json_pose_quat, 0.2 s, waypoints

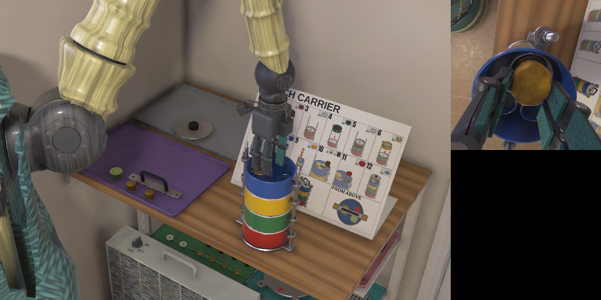R 257 -656 1093, 0 0 -100, 60 -80 1, 41. Base. Camera -882 -269 1985, 79 -20 -59, -23 -97 2
{"arm": {"position": [0.257, -0.656, 1.093], "rotation": [0.002, 0.948, 0.318, 0.001], "gripper": 0.041}, "base": [0.000, 0.000, 0.000]}

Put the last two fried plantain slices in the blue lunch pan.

{"arm": {"position": [0.257, -0.657, 1.080], "rotation": [0.003, 0.948, 0.318, 0.001], "gripper": 0.040}, "base": [0.000, 0.000, 0.001]}
